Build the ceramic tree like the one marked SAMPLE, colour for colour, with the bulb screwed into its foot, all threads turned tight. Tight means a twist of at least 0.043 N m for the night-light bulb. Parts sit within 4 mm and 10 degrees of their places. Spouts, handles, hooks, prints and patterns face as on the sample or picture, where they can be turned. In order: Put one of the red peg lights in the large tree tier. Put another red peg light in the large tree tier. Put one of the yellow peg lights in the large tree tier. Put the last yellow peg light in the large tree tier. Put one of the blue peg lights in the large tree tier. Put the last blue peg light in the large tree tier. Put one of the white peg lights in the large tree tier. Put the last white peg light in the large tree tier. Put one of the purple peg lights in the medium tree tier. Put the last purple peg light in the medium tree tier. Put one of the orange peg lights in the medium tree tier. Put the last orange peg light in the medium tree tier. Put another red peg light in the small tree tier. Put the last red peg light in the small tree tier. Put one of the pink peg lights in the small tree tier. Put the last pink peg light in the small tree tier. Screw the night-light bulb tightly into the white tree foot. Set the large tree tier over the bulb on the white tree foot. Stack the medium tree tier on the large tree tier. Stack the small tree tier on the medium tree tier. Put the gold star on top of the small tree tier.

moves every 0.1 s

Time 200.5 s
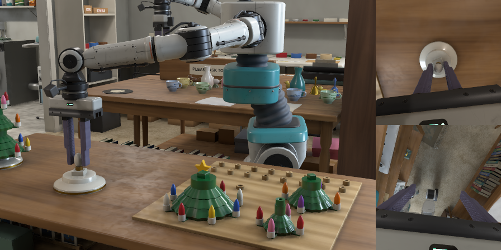C513 R471544740500600500517500599128e515487799 L425593550500600500403500523031e499516556

L500500500500445500500
L500500500500445500500
L500500500500445500500
L500500500500445501500
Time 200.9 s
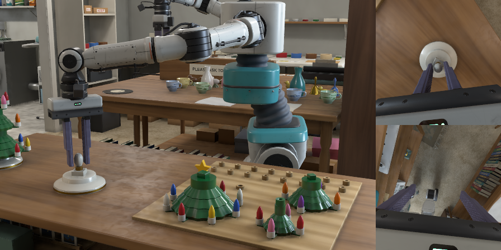C513 R471544740500600500517500599128e515487799 L425593551500600500417500444031e499517557

L500500500500445501500
L500499500500445500500e500497500
L500499500501445500500
L499499500500445500500
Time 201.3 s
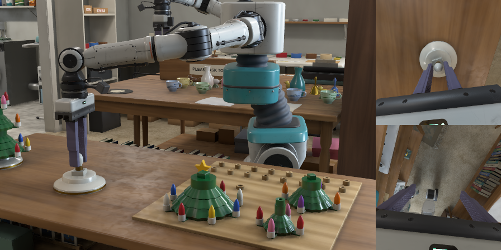C513 R471544740500600500517500599128e515487799 L425593551500600500486500401031e499516556

L500500500500445500500
L500500500500445500500
L500500500500445500500
L500500500500445500500
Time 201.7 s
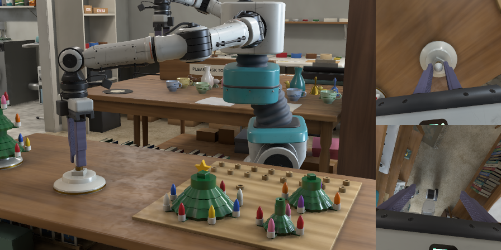C513 R471543740500600500517500599128e515487799 L425593551500600500563500422031e499516557

L500500500500445500500
L500500500500448500500
L500500500500468500500e499497500
L500500500500489500500
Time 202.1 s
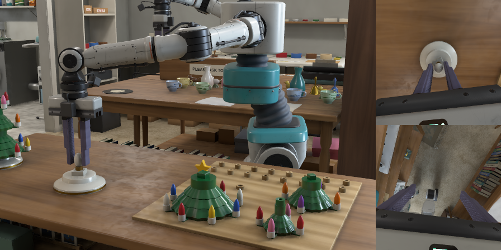C513 R471543740500600500517500599128e515487799 L425593551500600500596500471031e499516556

hold
L500500500500500500497
L500500500500500500496
hold
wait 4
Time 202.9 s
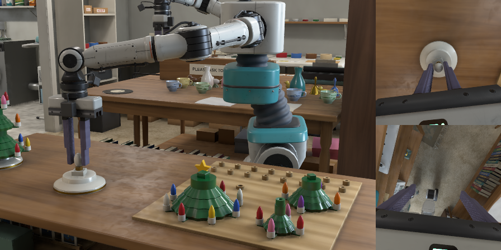C513 R471544740500600500517500599128e515487799 L425593551500600500596500472027e499516556

L500500500500500500497
hold
L500500500500500500497
hold
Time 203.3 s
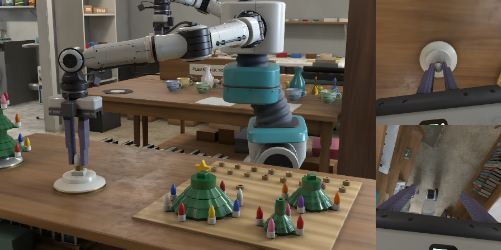C513 R471543740500600500517500599128e515487799 L425593551500600500596500472023e499516556

hold
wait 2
L500500500500521500500
L500500500500542500500
L500500500500550500500
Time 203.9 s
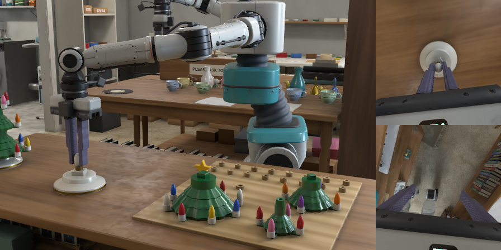C513 R471544740500600500517500599128e515487799 L425593551500600500583500444022e499516556

L500500500500551500500
L500500500500551500500
L500501500500550500500
L500501500500550500500
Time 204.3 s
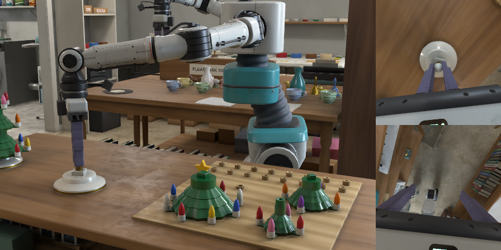C513 R471543740500600500517500599128e515487799 L425593551500600500522500402022e499516557

L500501500500550500500
L500501500500550500500
L500501500500551500500
L500501500500551500500e499498500
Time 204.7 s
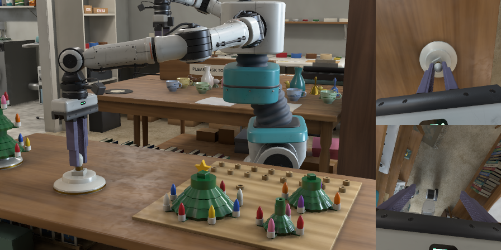C513 R471544740500600500517500599128e515487799 L425593551500600500449500414022e499517557

L500501500500550500500
L500501500500550500500
L500501500500551500500
L500501499500551500500
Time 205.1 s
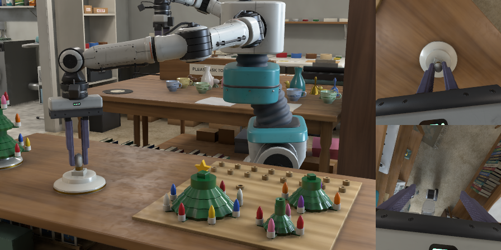C513 R471544740500600500517500599128e515487799 L425593551500600500404500473022e499516556

L500501499500550500500
L500501499500550500500
L500501500500550500500
L499501500500551500500
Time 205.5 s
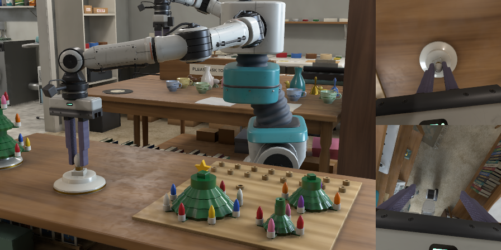C513 R471544740500600500517500599128e515487799 L425593551500600500411500546023e499517556

L500501500500547500500
L500501500500530500500
hold
L500501500
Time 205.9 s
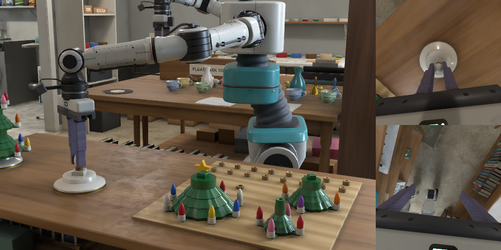C513 R471544740500600500517500599128e515487799 L425594550500600500441500581023e499517557

hold
L500501500500500500514
hold
hold
hold
